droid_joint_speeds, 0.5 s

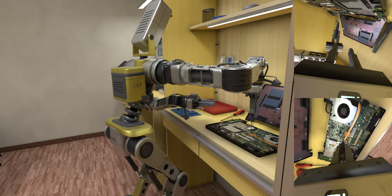R joints 98 98 -93 115 91 -95 -86, 307 -453 128, 0 0 -100, -97 -22 0, 13. L joints 32 -3 -89 108 -34 -42 62, 261 -274 140, 46 -89 0, 89 46 0, 36. Torso joints 312. Base. Camera -572 -837 399, 58 78 -22, 80 -60 -5

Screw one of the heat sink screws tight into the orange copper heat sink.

[0.10, -0.01, -0.09, 0.00, -0.02, 0.00, -2.24, 1.00, 0.00, 0.00, 0.00, 0.00, -0.01, 0.00, 0.01, 0.67, 0.002, 0.000, 0.000, 0.000]
